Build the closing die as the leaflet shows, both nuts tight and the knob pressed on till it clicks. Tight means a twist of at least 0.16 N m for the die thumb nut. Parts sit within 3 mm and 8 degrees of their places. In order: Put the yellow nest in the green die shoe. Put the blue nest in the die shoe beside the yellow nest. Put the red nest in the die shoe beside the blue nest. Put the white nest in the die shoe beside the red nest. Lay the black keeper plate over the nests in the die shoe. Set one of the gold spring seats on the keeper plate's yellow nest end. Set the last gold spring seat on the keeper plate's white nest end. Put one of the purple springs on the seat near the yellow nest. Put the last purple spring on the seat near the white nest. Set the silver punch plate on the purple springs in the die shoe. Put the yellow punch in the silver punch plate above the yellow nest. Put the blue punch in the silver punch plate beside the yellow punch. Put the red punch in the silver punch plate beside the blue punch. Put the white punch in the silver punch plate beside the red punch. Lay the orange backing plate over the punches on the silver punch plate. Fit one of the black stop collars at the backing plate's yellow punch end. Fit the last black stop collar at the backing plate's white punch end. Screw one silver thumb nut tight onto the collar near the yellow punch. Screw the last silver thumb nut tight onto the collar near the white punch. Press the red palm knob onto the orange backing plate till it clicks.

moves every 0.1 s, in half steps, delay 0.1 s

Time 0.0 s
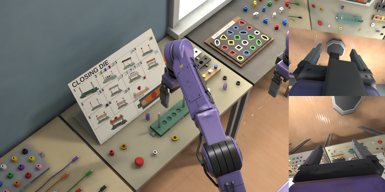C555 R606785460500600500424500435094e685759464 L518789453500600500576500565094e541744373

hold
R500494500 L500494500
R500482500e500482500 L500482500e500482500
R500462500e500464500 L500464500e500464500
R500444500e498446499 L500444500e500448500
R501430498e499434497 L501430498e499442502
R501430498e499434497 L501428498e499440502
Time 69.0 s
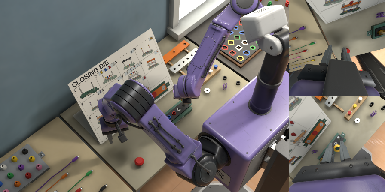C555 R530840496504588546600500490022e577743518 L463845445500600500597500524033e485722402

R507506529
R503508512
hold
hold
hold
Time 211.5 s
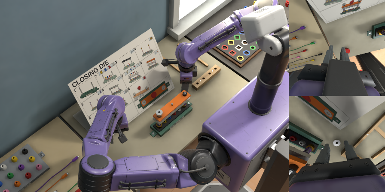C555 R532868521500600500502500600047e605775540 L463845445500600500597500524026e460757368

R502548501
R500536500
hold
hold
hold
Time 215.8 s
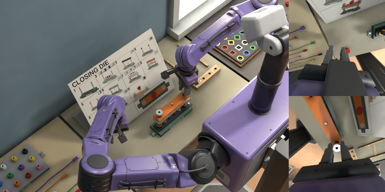C555 R530844498500600499452501588025e600765538 L463845445500600500597500524026e460757368

hold
hold
R499502502500546500500e500496500
R499502502500594500500
R499502502500636500500
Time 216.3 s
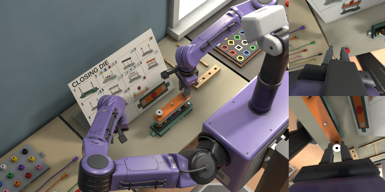C555 R530845499500600500466500594025e600764538 L463845445500600500597500524026e460756368

R499502502500654500500e490458487
R499502502500660500500e490460487
R499502502500662500500
R499502502500662500500
R499502502500662500500e485454480
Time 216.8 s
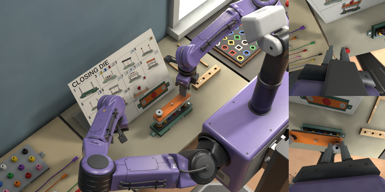C555 R530845499500600500563500578025e598756535 L463845445500600500597500524026e460757368

R499502502500662500500
R499502502500664500500e483452475
R500502500500664500500
R500502500498664499500e481450470
R500502500498662499500
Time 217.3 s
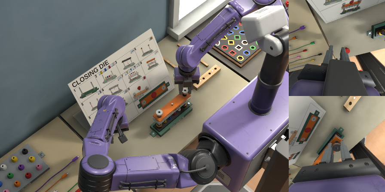C555 R530845499500600500599500484025e595746530 L463845445500600500597500524026e460757368

R500502500498662499500e477448462
R500502500500662500500
R500502500500664500500e472446450
R500502500500664500500
R500502500500664500500
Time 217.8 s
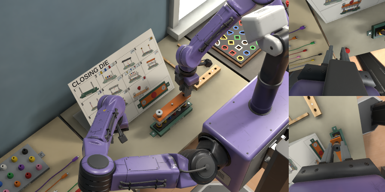C555 R531845499500600500534500406025e591736522 L463845445500600500597500524026e460757368

R498502499500662500500e465448435
R498504499498662499500
R498504499498662499500
R498504499498662499500
R498504499500664500500e465466421
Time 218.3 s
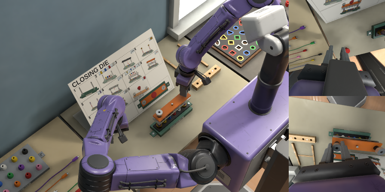C555 R530845499500600500435500424025e584726509 L463845445500600500597500524026e460757368

R497504501500664500500
R497504501500664500500
R497504501500662500500
R497504501500662500500
R499504502500662500500e469490427
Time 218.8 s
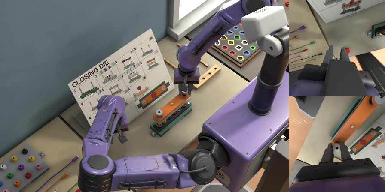C555 R530845498500600500402500520025e578721494 L463845445500600500597500524026e460757368

R499504502500662500500
R499504502501662498500
R499504502501662498500e478500447
R499504502501654498500e487502470
R499504502500616500500
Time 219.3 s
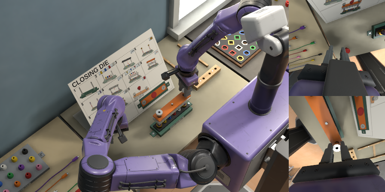C555 R530845499500600500468500595025e574720483 L463845444500600500597500524026e460757368

R499504502500570500500
hold
hold
hold
hold
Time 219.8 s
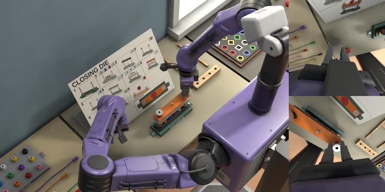C555 R530845499500600500499500600025e573720482 L463845444500600500597500524026e460757368

R500504500500498500511
hold
hold
hold
R501498498500492500500
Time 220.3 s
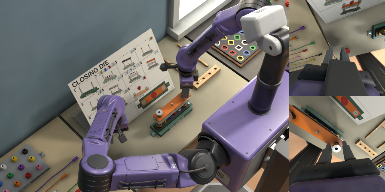C555 R530845499500600500499500600036e573720482 L463845445500600500597500524026e460757368

R501498498500452500500
R500500500500406500500e515500546
R500500500500366500500
R500500500500346500500
R500500500500340500500e528512576
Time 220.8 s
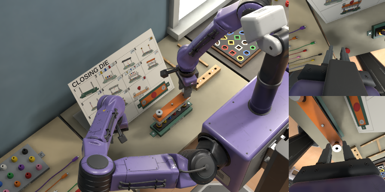C555 R530845499500600500446500584036e576720489 L463845445500600500597500524026e460757368

R500500500500338500500
R500500500500338500500
R499500502500336500500e533526580
R500500500500336500500
R499500502500336500500e536538583
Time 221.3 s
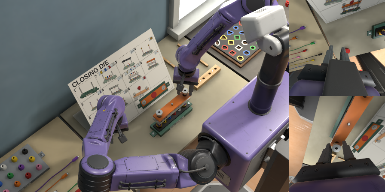C555 R530845498500600500400500493036e581724504 L463845445500600500597500524026e460757368

R501500503500338500500
R501500503500338500500e536548581
R499500502499338502500
R500500500499336502500
R500500500499336502500e533556565
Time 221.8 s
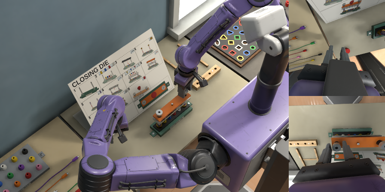C555 R530845499500600500458500409036e588733518 L463845445500600500597500524026e460757368

R500500500502336501500
R500500500502336501500e529560554
R499500502502336501500
R500500500500338500500e525558544
R501500503500338500500
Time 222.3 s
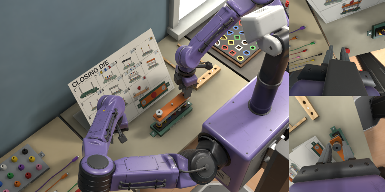C555 R530845499500600500559500420036e593744528 L463845445500600500597500524026e460757368

R500500500500336500500e521558536
R500500500500336500500
R500500500500336500500e518554528
R502500501500336500500
R502500501499336502500e519550521
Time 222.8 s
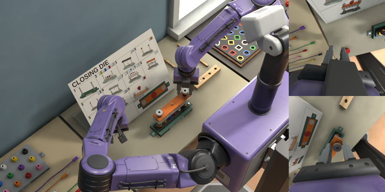C555 R530845499501600500599499513036e597754534 L463845445500600500597500524026e460757368

R500500500499336502500
R500500500499336502500e516550518
R500500500502336501500
R500500500502336501500e511548514
R500500500500344500500
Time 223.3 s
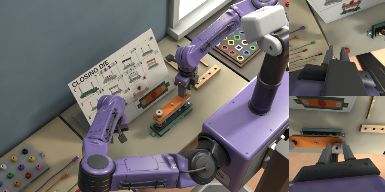C555 R530845499500600500536500593036e599762537 L463845445500600500597500524026e460757368

R500500500500384500500
R499500502500430500500
hold
R500500500
hold
